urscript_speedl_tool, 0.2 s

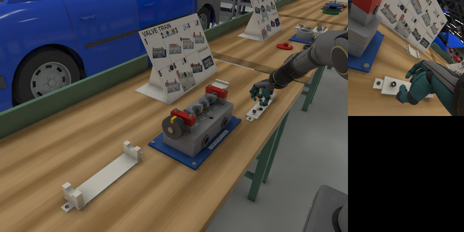R 329 485 824, 0 100 -1, -40 1 91, 12, tips 14 22 90, 15 56 91, 5 37 63. Base. Camera 1388, 2 56 83, 100 -3 0

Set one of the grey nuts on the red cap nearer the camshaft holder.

speedl(in_tool([-0.004, -0.002, 0.004, 0.00, 0.00, 0.00]), a=5)
rq_move(218)
set_thumb([0.000, 0.000, 0.000])
set_index([0.000, 0.000, 0.000])
set_middle([0.000, 0.000, 0.000])
set_base([0.000, 0.000, 0.00])
